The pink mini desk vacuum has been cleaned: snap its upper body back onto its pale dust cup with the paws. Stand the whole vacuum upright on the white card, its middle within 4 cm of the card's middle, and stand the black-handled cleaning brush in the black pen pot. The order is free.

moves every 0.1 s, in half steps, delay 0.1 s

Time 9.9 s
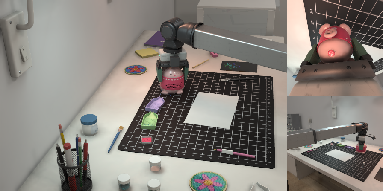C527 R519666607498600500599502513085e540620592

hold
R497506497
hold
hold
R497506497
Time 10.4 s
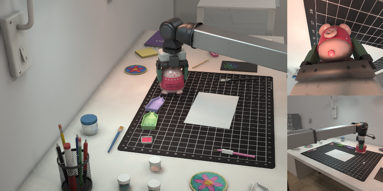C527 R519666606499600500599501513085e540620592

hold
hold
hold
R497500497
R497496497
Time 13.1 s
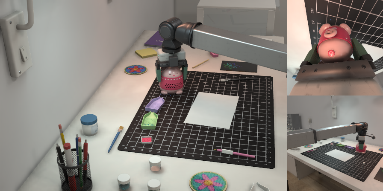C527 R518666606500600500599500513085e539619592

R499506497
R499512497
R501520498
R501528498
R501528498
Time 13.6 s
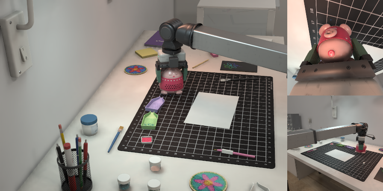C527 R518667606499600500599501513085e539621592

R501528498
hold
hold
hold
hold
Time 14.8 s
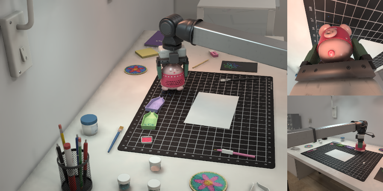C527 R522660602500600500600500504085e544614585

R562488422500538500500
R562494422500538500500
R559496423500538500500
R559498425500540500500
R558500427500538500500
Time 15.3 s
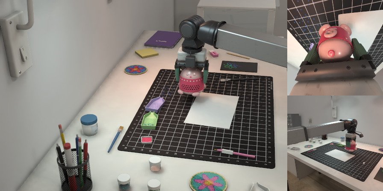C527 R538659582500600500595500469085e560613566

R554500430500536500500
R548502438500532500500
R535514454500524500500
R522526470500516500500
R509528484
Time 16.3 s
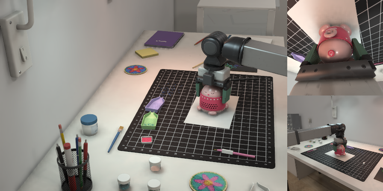C527 R551667566500600500582500442085e572621553

hold
R499498497
R499500497500500500510
hold
hold
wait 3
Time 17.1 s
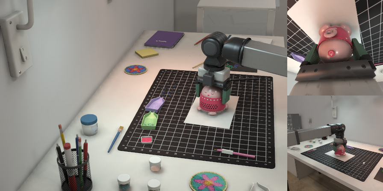C527 R551667566500600501582500442094e572621552

R500496500
R500488500
R501476498
R501458498
R501440498
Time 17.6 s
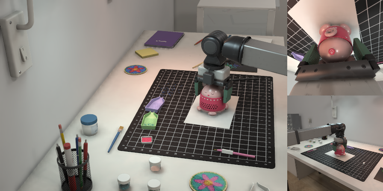C527 R551664566500600500582500442094e572617553

R501424503500502500500
R504418511501506498500
R513438536503516497500
R523466562504526495500
R532492577505534493500
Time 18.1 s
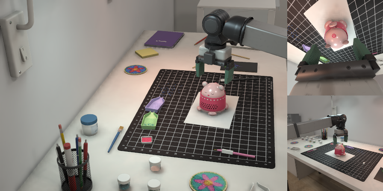C527 R553648571501600502577500436094e574603559

R532506577506536492460
R531518574506538492460
R530524572506538492460
R529528569505536493460
R527530568503536493478
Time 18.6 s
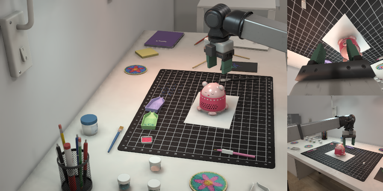C527 R561652591509600504551499414039e577608576

R526534566503536493500
R529536565504536491500
R529536565504536491500
R527538564503536493500
R523540558502530494500
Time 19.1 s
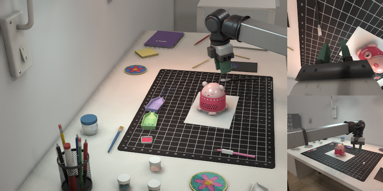C527 R568661610517598503520499402032e579617593

R520538550502524494500
R516532538502516496500
R509526524501508498500
R504516511
R502506505
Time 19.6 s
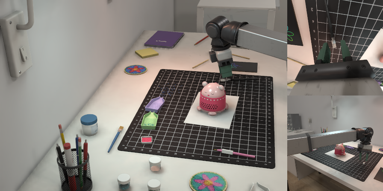C527 R572671620521598500504499400032e581625603

hold
hold
hold
R501504498500502500500
R503512499500504500500
R503516499
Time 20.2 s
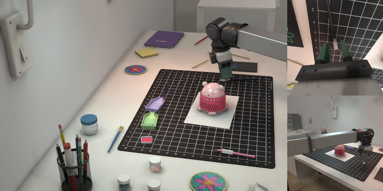C527 R573673621521598500503500400032e581627603

R501514498503502499500
R501512498
R501508498500500500500
R501504498
hold
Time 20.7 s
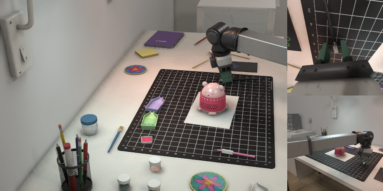C527 R573676621521598501502500400032e581630603

hold
hold
R499496497500500500474
hold
hold
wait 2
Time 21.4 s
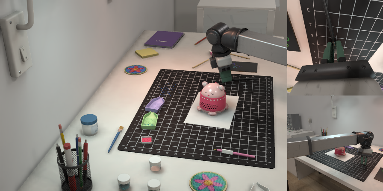C527 R573677621521598500502500400011e581630603

hold
R500492500
R500484500
R498466495
R494446489500498504500
R487426479502496512500
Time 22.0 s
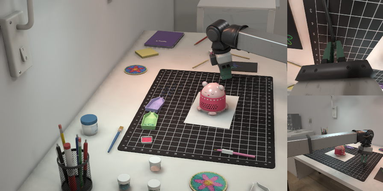C527 R573670620520598500503500400011e581624602

R478412466500492520500
R469408452500488526500
R465406446500486530500
R461408439499484532500
R458412436497482532500
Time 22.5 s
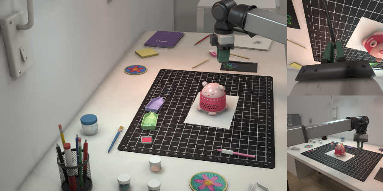C527 R565647608496600501513502401011e585603591

R458418432495482533500
R455424428494482534500
R455430424492480534500
R452436420492480534500
R452444418490482533500
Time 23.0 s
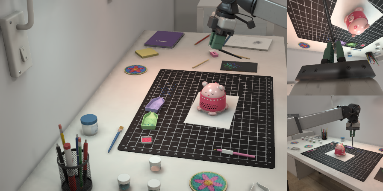C527 R553628589467594492530503405011e588588577

R451454416490482533500
R450460415490480533500
R450466413488480532500
R450472413487482531500
R449476411486482533500
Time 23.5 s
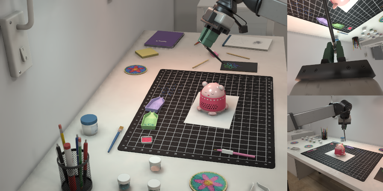C527 R540619567445580476545504411011e587586564

R448478408486482533500
R449480406484484532500
R448482403482484531500
R447486405482486531500
R446490403482486531500
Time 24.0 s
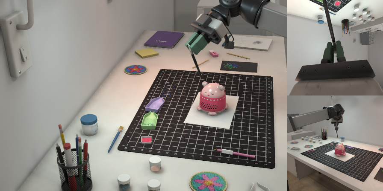C527 R526614542430556456556506418011e581593550

R447494401480488531500
R448496399478488530500
R447500401477490529500
R447502401476490526500
R447504401476492525500
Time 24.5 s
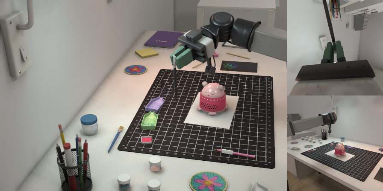C527 R513614516424526441563506422011e572606533

R446508403474494524500
R448506403473496521500
R451508407474496519500
R453506412477496518500
R460506426480498515500
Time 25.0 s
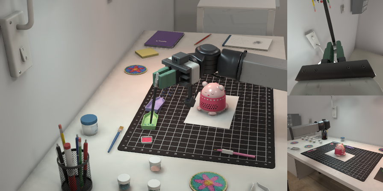C527 R499616491424497435565501424011e559620514

R471504446486500512500
R484502467491500507500
R489500480494498504500
R496498489
hold
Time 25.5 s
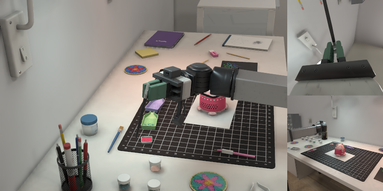C527 R494617483425487435566499425011e555626506

R501498498
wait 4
R499500502
hold
hold
hold
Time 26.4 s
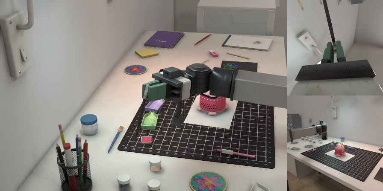C527 R494617483425487435566499425011e555626507

R491498501
R478500501
R455502503500502500500
R437502505498502499500
R420502509
R413504510
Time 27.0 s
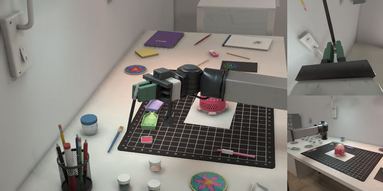C527 R484618484425486435565498424011e542626508

R417504506500502500500
R424504500498502499500
R439504491
R451508483
R463512475
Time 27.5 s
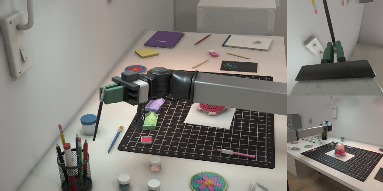C527 R464620484424486436565497424011e524628507

R470516474
R480520481
R488526488
R492528492
R494530493
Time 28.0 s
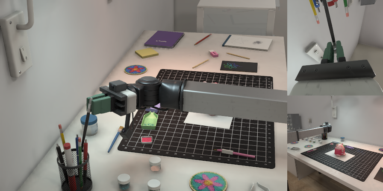C527 R458626479424486436565497424011e519634504

R494536493
R491542490
R490546489
R490546489
R491542490
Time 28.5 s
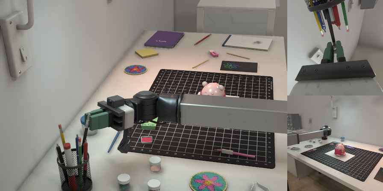C527 R456636477424486436565497424011e517644502

R491540490
R492532492
R493522495
R496516494
R496516494
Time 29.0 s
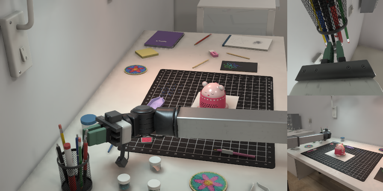C527 R454645475424486436565497424011e516651500

R495514496
R497512497
hold
hold
hold
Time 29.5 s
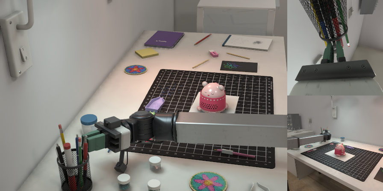C527 R454648475424486436565497424011e515654500

R500498500501500498510
R500498500501500498504
hold
hold
hold
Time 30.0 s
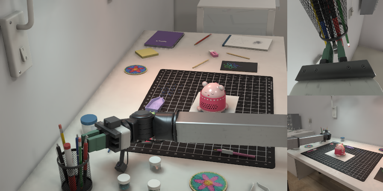C527 R454648475424487436565497424015e515654500

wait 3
R502498501
R508498506
R513498510
R519498512
R521494516500500500540
R526490520500500500540
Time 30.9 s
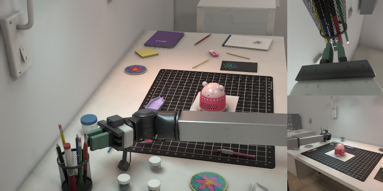C527 R457648477424487436565497424015e519653502

R532480527500500500540
R541472535500500500540
R543470536500500500540
R536474528500500500540
R524480519500500500535
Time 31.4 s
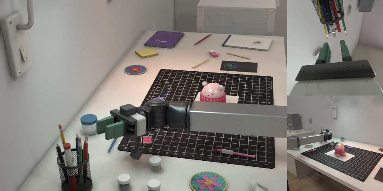C527 R466643485424487436565497424055e528648509

R513486510
R507492505
R502496501
hold
hold
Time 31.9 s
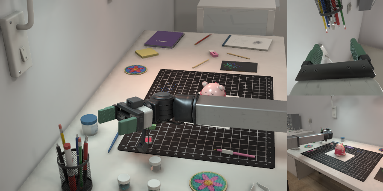C527 R469641487424487436565497424080e530647511

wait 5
R499498497
hold
hold
R501498498
hold
hold
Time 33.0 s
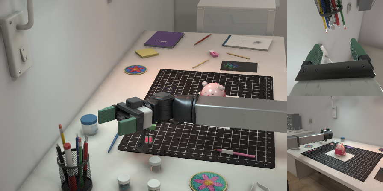C527 R469641487424487436565497424080e530647511

hold
hold
hold
hold
hold
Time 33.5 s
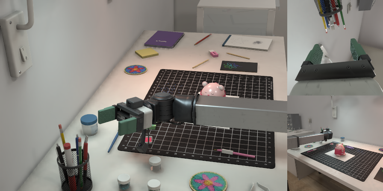C527 R469641487424487436565497424080e530647511

done
